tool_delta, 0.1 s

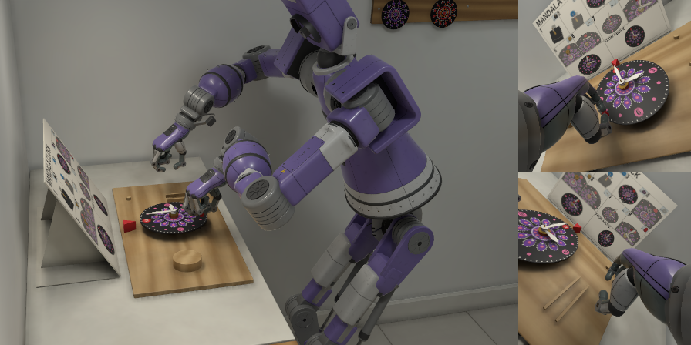R -237 838 1898, 0 100 0, -86 0 -51, 13, tips 17 27 107, 17 66 108, 7 43 74, -10 40 66. L -128 862 1665, 0 100 0, 90 0 43, 1, tips 18 -34 106, 19 -56 108, 7 -45 63, -10 -42 56. Base. Camera 921, 1 40 92, 100 -3 0

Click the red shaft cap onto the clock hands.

R500500500i500500500m500500500r500501500 L538465484500499500499t500492496i501507496m500500500r500501500 B500500500
